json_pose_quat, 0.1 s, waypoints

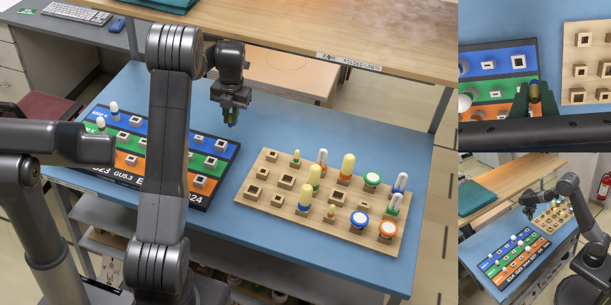R 619 52 1027, 0 0 -100, -2 -100 0, 15. Base. Camera -411 -335 1997, 66 25 -71, 36 -93 1
{"arm": {"position": [0.619, 0.052, 1.027], "rotation": [0.002, 1.000, -0.010, 0.000], "gripper": 0.015}, "base": [0.000, 0.000, 0.000]}

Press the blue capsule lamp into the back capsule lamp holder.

{"arm": {"position": [0.629, 0.132, 1.016], "rotation": [-0.001, 1.000, -0.023, 0.000], "gripper": 0.000}}
